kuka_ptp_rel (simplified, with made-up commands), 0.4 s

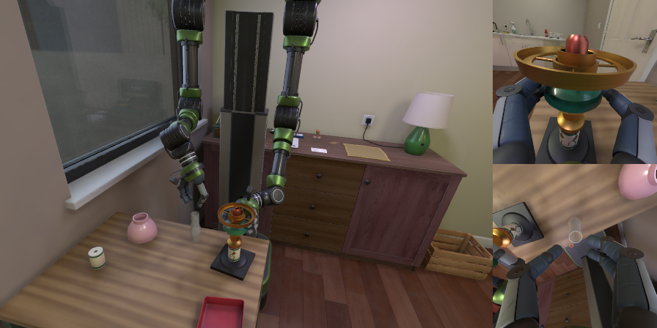R joints -11 0 93 33 -72 123, 475 -83 940, -4 0 -100, -43 -90 2, 37, tips 0 -28 145, 12 26 146, -12 26 147. L joints -6 2 44 125 -60 -55, 550 83 921, 98 -19 0, -19 -98 0, 67, tips 0 43 145, 12 -38 147, -12 -44 147. Torso joints 820. Base. Camera 1175 179 1420, -91 -11 -41, -14 99 6

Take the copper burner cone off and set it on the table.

R: PTP_REL {A1 -4.81, A2 5.22, A3 5.09, A4 -1.81, A5 -7.53, A6 6.61}
R: GRIP(36.5)
L: PTP_REL {A1 0.02, A2 0.04, A3 -0.06, A4 -0.01, A5 -0.02, A6 0.00}
L: GRIP(51.7)
